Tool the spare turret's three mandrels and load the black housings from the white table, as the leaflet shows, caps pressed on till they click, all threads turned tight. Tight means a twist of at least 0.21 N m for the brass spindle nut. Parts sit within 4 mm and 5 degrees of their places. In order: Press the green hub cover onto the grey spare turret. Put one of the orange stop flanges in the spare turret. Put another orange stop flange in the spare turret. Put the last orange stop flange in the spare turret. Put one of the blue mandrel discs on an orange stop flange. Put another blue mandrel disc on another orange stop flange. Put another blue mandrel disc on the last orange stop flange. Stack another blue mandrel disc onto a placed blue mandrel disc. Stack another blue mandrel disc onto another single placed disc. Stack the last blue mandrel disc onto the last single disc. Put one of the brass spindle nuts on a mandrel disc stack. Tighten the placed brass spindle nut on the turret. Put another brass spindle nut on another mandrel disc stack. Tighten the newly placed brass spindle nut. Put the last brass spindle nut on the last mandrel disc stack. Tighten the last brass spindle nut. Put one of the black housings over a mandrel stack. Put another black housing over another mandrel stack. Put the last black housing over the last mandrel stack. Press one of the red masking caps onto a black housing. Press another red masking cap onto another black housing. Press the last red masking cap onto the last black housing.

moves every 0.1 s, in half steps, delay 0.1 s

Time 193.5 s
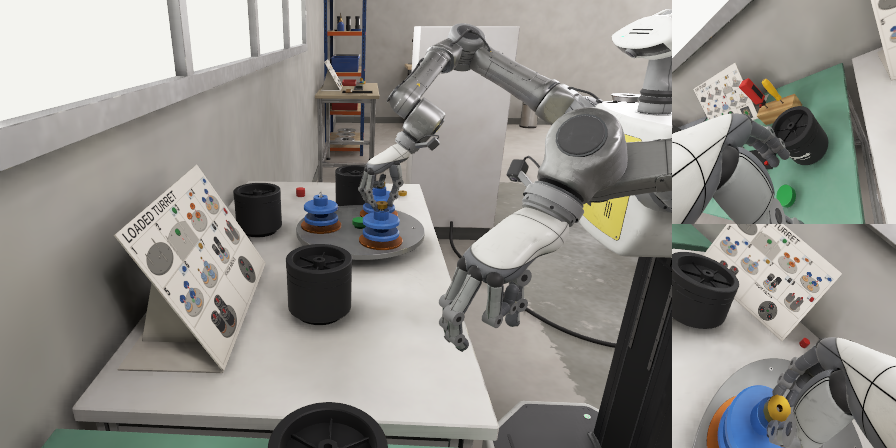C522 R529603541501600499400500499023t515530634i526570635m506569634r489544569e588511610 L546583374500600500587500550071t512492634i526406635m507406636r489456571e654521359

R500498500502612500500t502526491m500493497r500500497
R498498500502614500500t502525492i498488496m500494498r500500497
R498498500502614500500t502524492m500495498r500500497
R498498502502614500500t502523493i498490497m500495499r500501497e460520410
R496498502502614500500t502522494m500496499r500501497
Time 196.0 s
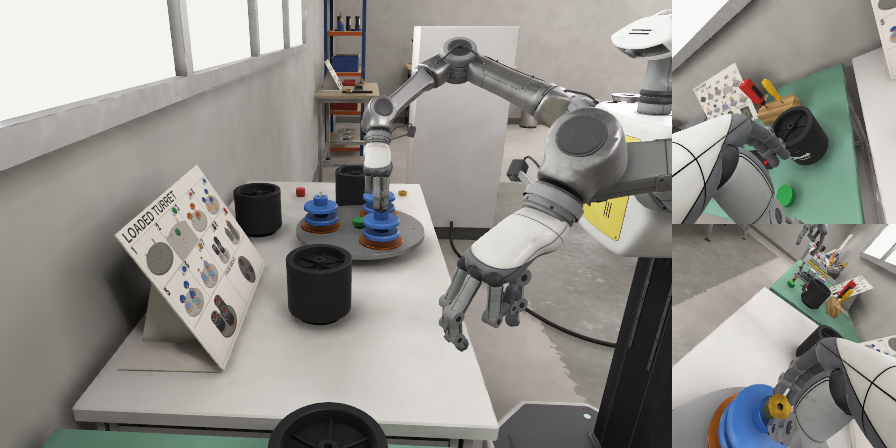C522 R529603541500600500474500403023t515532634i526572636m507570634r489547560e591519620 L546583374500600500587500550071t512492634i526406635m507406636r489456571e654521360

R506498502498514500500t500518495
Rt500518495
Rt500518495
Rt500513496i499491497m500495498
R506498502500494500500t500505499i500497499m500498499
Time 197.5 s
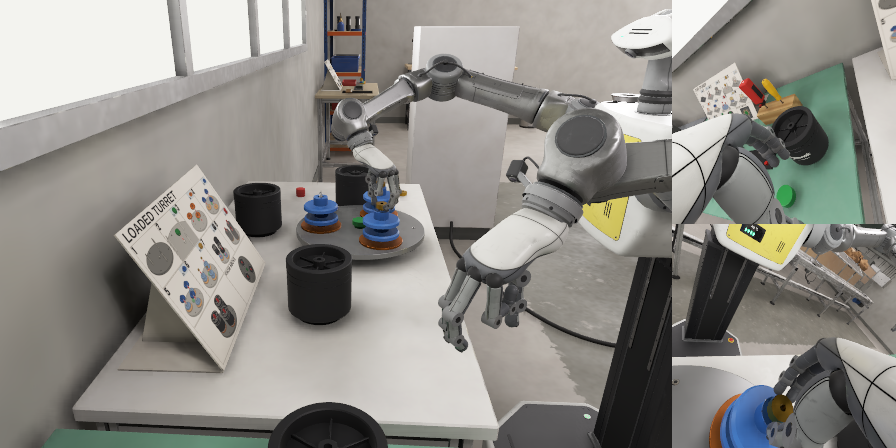C522 R529603541499600499581500441032t515528634i526576636m507575635r489547560e572534599 L546583374500600500587500550071t512492634i526406635m507406636r489456571e654521360

R502498500504386500500
R502498500504386502500
R502498502504386502500t500499500m500500501r500499502
R502498502504386502500
R502498502504386502500r500499502e504460450
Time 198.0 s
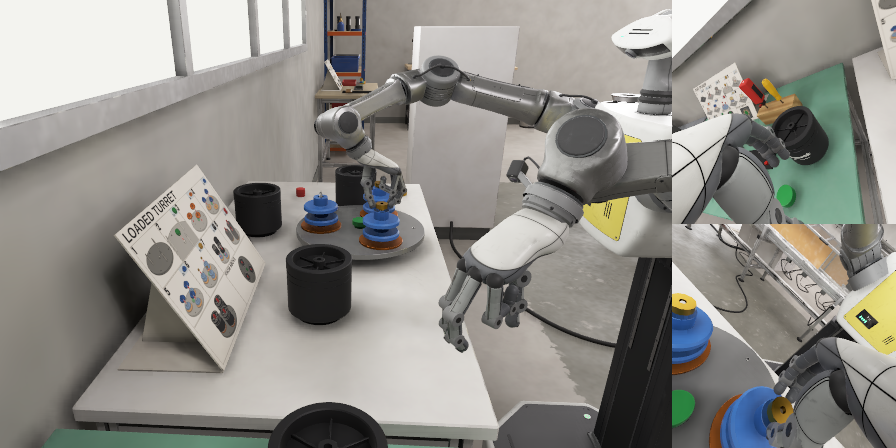C522 R529603541500600498592501539032t515527634i526576636m507574635r489546562e568531580 L546583374500600500587500550071t512492634i526406635m507406636r489456571e654521360

R502498502504386502500
R502496500502384502500
R502496500502384502500
R500496502502386504500e523448515
R500496502500384504500
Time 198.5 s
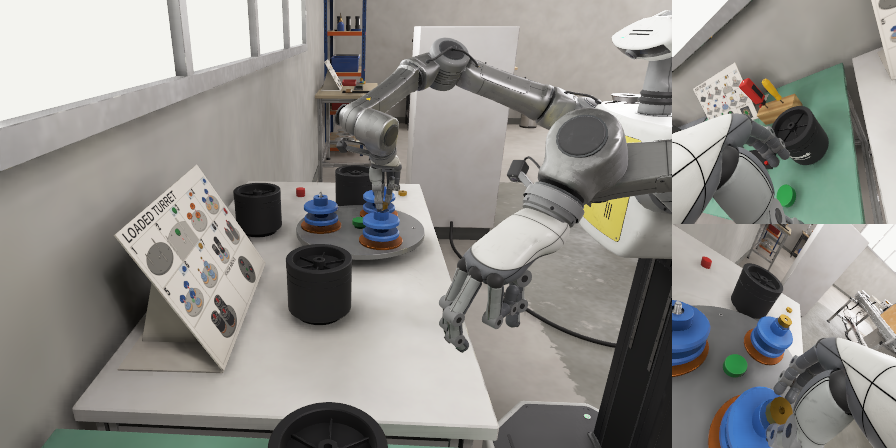C522 R529603541501600499513500599033t515526634i526576636m507574635r489546563e572518579 L546583374500600500587500550071t512492634i526406635m507406636r489456571e654522360

R502498502500386502500
R504498502500386502500
R502496502500384502500t500502500e538474576
R502496502498384502500
R504498502498384502500t500503499
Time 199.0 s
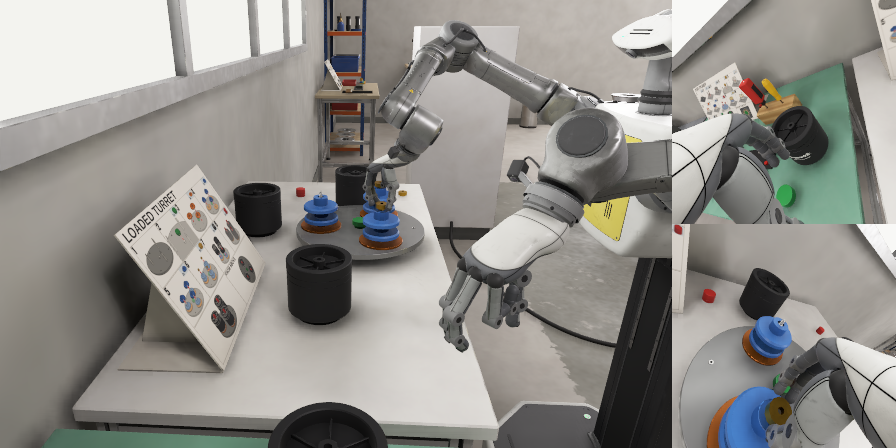C522 R529603541501600501421500562033t514526634i526576636m507574635r489546563e582510596 L546583374500600500587500550071t512492634i526406635m507406636r489456571e654522360

R504498502496384502500e545514604
R504498502496388502500
R504496502496408502500
R504498502496432502500
R502496500496462502500t500500501
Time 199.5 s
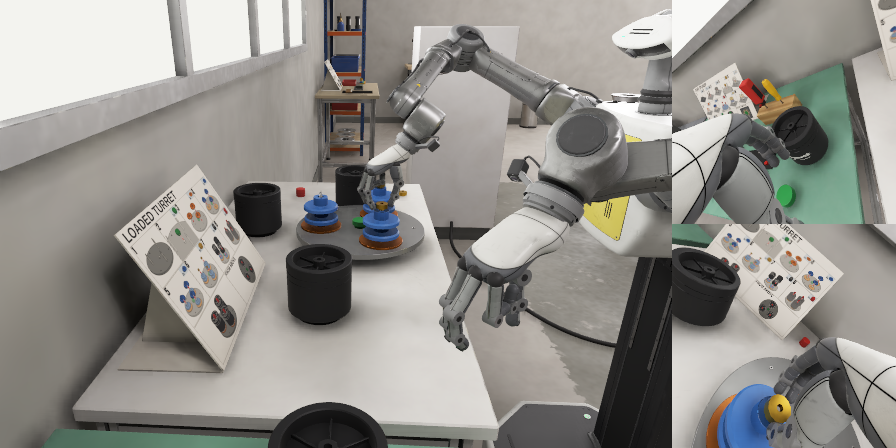C522 R529603541500600501403501474031t515528633i526576636m507574635r489546563e591515618 L546583374500600500587500550071t512492634i526406635m507406636r489456571e654522359

Rt500499501r500499502
hold
hold
Rr500500502
Rt500499500r500499504
